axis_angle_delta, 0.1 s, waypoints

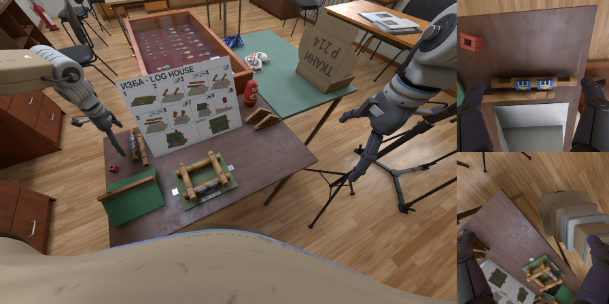R 338 -267 256, 0 0 -100, -99 17 0, 126, tips 0 -90 136, 0 88 138. L 444 480 63, 0 0 -100, 87 49 0, 126, tips 0 80 143, 0 -80 143. Base. Head 5 57. Camera 89 8 576, 54 5 -84, 9 -100 0

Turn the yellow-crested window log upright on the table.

right position: 0.1 0.0 0.0; rotation: 0.78 0.08 0.62 0.7; thumb: 0.0 -0.1 -0.1; index: 0.0 0.0 0.0
left position: 0.6 -0.9 -0.8; rotation: 0.09 0.00 1.00 0.4; thumb: 0.0 -0.1 0.0; index: 0.0 0.0 0.0
base: 0.0 0.0 0.0
head: -0.6 -0.4
